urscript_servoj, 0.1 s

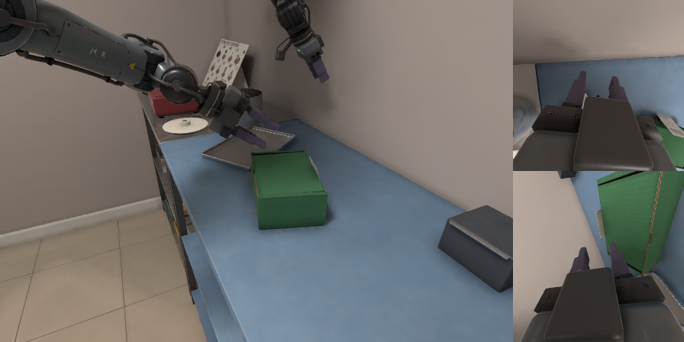R joints -30 17 -68 99 62 -6 96, 180 -33 181, 83 10 -55, -55 -7 -83, 40. L joints 32 73 -87 123 -7 -59 106, 351 337 233, 50 16 -85, 24 -97 -4, 44. Torso joints 743. Base. Camera 182 -647 425, -4 88 -48, 100 3 -2
servoj([-0.5297, 0.3026, -1.1913, 1.7274, 1.0870, -0.0991, 1.6712]) # right
rq_move(145) # right
servoj([0.5522, 1.2711, -1.5257, 2.1452, -0.1196, -1.0287, 1.8428]) # left
rq_move(134) # left
set_torso([0.743])
set_base([0.000, 0.000, 0.0000])

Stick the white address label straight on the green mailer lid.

servoj([-0.5079, 0.2886, -1.1448, 1.7859, 1.0450, -0.2817, 1.6131]) # right
rq_move(194) # right
